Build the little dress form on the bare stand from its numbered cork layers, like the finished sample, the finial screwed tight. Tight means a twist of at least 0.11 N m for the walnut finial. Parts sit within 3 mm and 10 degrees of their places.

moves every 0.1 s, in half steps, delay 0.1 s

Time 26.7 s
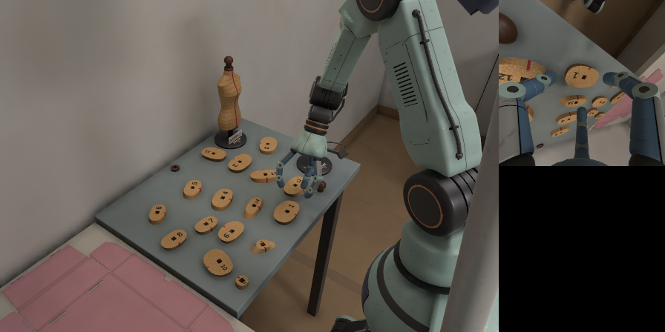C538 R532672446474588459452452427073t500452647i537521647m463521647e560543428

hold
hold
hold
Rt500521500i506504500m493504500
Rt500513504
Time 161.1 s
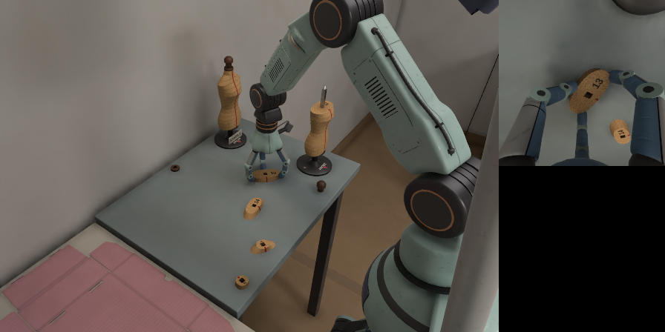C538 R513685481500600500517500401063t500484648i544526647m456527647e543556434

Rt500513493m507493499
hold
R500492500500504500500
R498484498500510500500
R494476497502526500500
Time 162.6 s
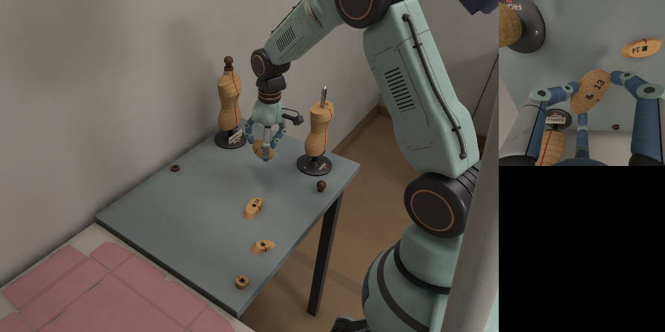C538 R515660479501600500405501467062t500487646i543528647m455528647e551543422

R520450499500586500500
R520448499498588500500
R520448499498588502500
R522448501500586502500
R522450501500584500500
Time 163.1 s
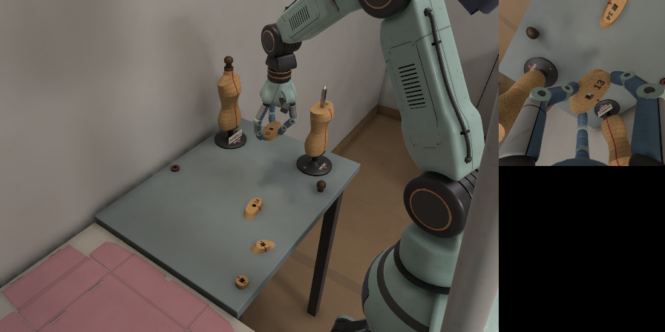C538 R520646479500600500412500548062t500487646i543528647m455528647e557537416

R522450501500586500500
R524450502500588500500
R524450502500586500500
R526448502502586500500
R526450502502586500500
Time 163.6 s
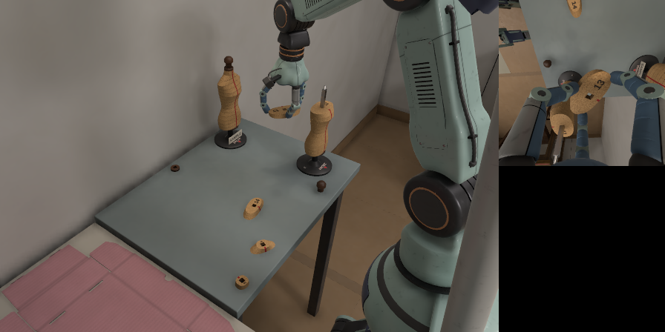C538 R526632479500600500475500597062t500487646i543528647m455528647e563532410

R526452504500586500500
R527454506500588500500
R527456506500586500500
R529460506500586500500
R531462509500586500500
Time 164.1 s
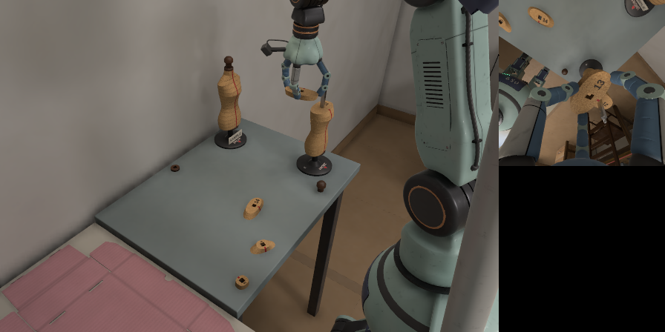C538 R534619480500600501554499584062t500487646i543528647m455528647e568529404

R533466511500586500500
R535470511500586500500
R537476512498584500500
R537482512498586500500
R536490514500586500500
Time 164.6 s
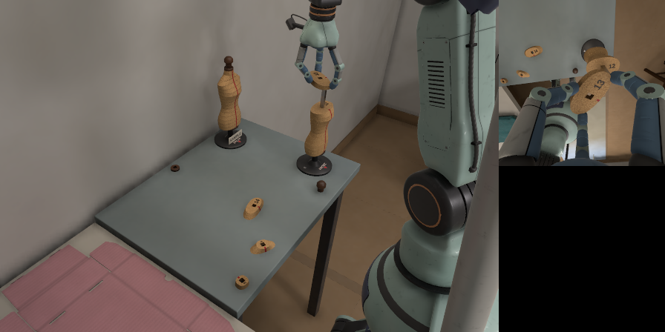C538 R544610483501600500598499518062t500487646i543528647m455528647e570528403

R536498514500584500500
R535506511500578500500
R531512511502568500500
R523512510502550500500
R513508506500530500500
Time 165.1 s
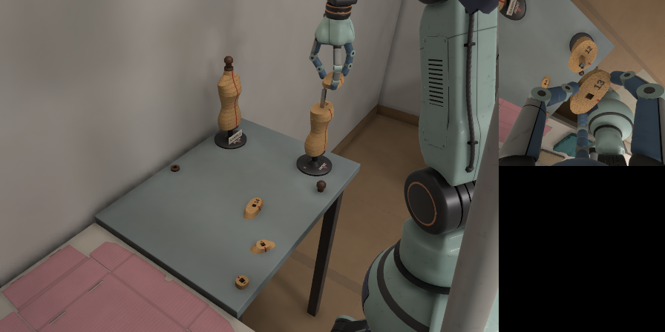C538 R553611487500600500586500449062t500487646i543528647m455528647e572528404

R506506503500514500500
hold
hold
R500500498500500500500
R498500502
R490504515
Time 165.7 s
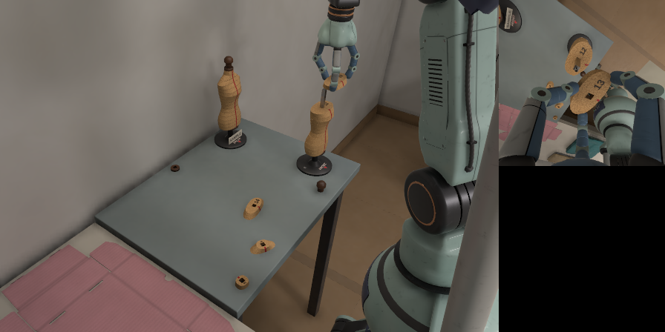C538 R554612487500600500580500441062t500487646i543528647m455528647e572529405

R483510530
R480516537
R481522534500498500500
R489524519
R497526506
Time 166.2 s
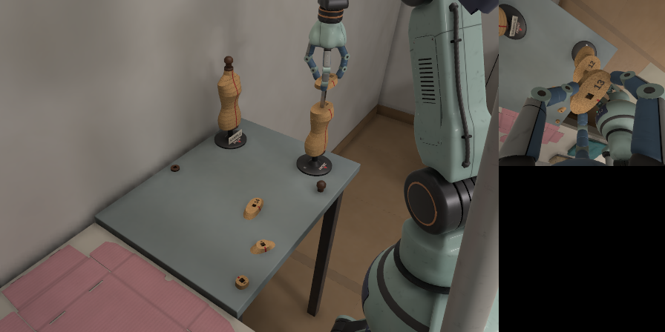C538 R549616495500600499581500441062t500487646i543528647m455528647e570532412

R500530500
R500534500502500500500
R500548500
R500562500
R500556500
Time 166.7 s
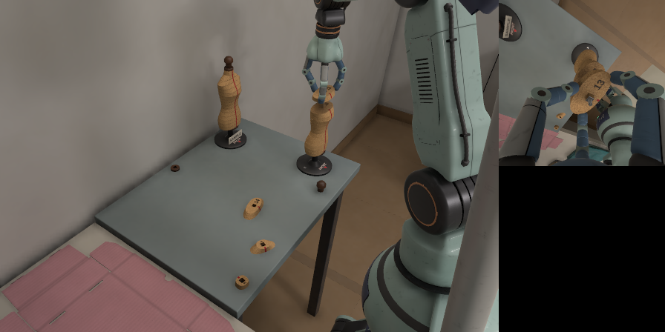C538 R549627495500600500581500441062t500487646i543528647m455528647e569533415

R500536500
R500516500
hold
hold
hold
Rt500496499i509505500m492505500
